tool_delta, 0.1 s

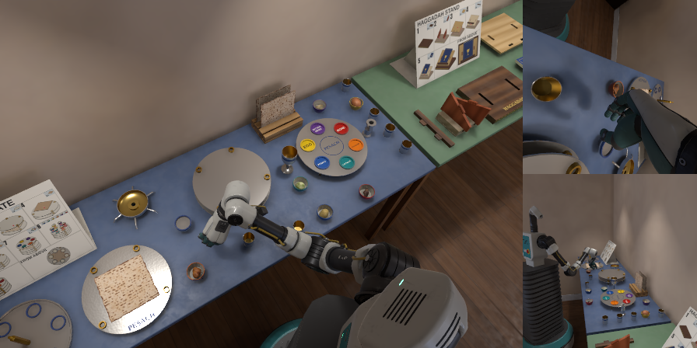R -137 1172 498, -38 85 37, -23 30 -93, 23, tips 15 28 124, 21 66 125, 4 66 125, -12 66 122, -28 69 109. Base. Camera 1268, 2 85 53, 100 -2 0

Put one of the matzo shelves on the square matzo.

R533468489514495480501t500500500i500500500m500500500r500500500l500500500 B500500500
